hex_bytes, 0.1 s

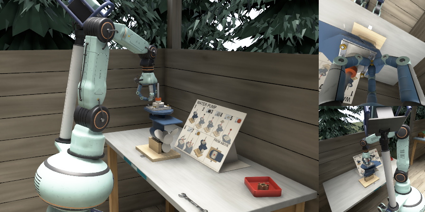R -58 307 1678, 1 100 0, -35 0 94, 8, tips 0 -12 131, 11 6 131, -10 6 132. Base. Camera 1313, 0 20 98, 100 0 0

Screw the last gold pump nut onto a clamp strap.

7F77FD83F800800800FFF800800800800800800800800800800800800
